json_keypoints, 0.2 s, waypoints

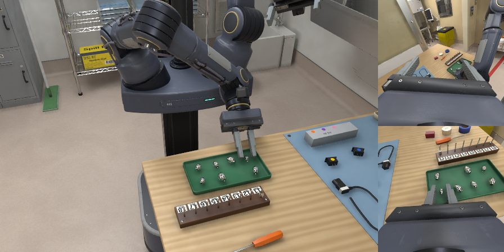R 470 92 26, 83 -5 -55, -7 -100 0, 24. L 299 250 332, 85 -48 -20, -52 -78 -34, 110. Camera 1107 -177 625, -79 14 -60, 19 98 -2
{"right": {"points": [370.3, 98.6, 92.3, 471.4, 114.2, 25.8, 468.5, 70.1, 25.7]}, "left": {"points": [196.8, 307.6, 356.1, 265.5, 199.1, 309.8, 333.1, 300.8, 354.4]}}

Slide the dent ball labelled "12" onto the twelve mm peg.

{"right": {"points": [370.4, 98.2, 86.5, 471.5, 113.7, 20.1, 468.5, 69.7, 19.9]}, "left": {"points": [196.7, 307.5, 356.1, 265.4, 199.1, 309.8, 333.0, 300.8, 354.5]}}
